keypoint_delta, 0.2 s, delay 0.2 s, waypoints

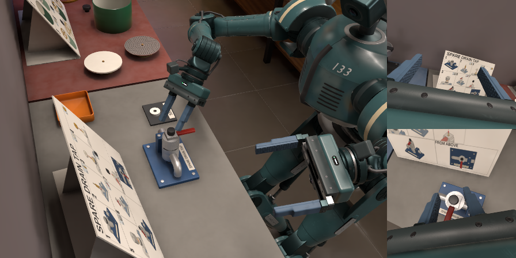R -13 772 847, -40 77 -50, -78 0 62, 46. L 164 548 471, -98 14 -15, -17 -19 97, 110. Base. Camera 1715, 4 68 73, 100 -6 0

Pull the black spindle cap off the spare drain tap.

R500524500470500526533500476 L500500500 B500500500
